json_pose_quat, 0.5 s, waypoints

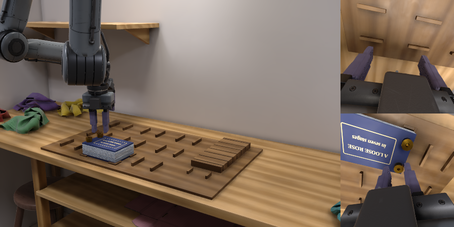R 162 113 84, 0 0 -100, -81 59 0, 29. L 242 311 91, 0 0 -100, -89 -45 0, 94. Base. Camera -214 -990 452, 49 83 -27, 86 -51 0
{"right": {"position": [0.162, 0.113, 0.084], "rotation": [0.002, -0.453, 0.891, 0.000], "gripper": 0.029}, "left": {"position": [0.242, 0.311, 0.091], "rotation": [0.001, 0.853, -0.522, 0.001], "gripper": 0.094}, "base": [0.000, 0.000, 0.000]}

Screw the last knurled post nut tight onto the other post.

{"right": {"position": [0.165, 0.071, 0.157], "rotation": [0.001, -0.454, 0.891, -0.001]}, "left": {"position": [0.243, 0.310, 0.091]}}
